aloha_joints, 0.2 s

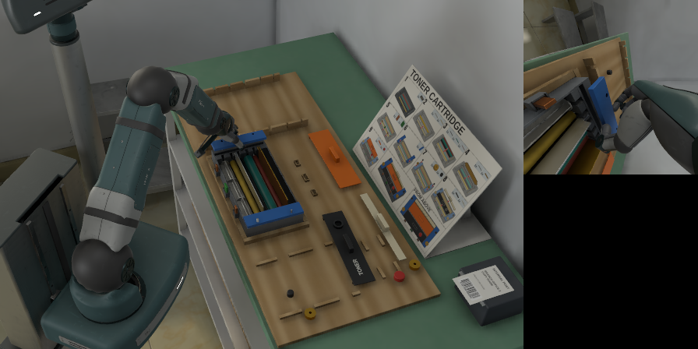R joints -93 45 99 -10 -54, 41 649 80, 47 35 -81, -69 72 -9, 18, tips 17 23 107, 17 69 108, 6 44 63. Torso joints 674. Base. Camera 675 -641 1386, -29 65 -71, 92 40 0
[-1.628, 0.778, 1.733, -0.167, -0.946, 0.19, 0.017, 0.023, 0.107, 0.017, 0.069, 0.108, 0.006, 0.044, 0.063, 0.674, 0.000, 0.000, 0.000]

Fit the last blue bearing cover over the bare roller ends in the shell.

[-1.628, 0.786, 1.731, -0.172, -0.946, 0.03, 0.018, 0.032, 0.104, 0.018, 0.060, 0.105, 0.006, 0.044, 0.063, 0.674, 0.000, 0.000, 0.000]
